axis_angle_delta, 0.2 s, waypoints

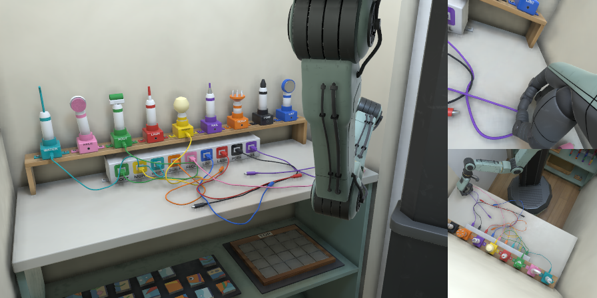R 236 -564 15, 16 9 -98, 49 -87 0, 0, tips 24 48 129, 27 63 131, 8 54 76, -13 51 68. Base. Camera -127 633 533, 51 -79 -35, -84 -54 -2

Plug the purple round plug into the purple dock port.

position: 0.0 0.0 0.1; rotation: -0.71 0.63 -0.31 0.2; gripper: 0.6; thumb: -0.2 -1.3 0.1; index: -0.3 1.4 -0.1; middle: 0.0 -0.3 1.0; ring: 0.0 -0.2 0.8
base: 0.0 0.0 0.0
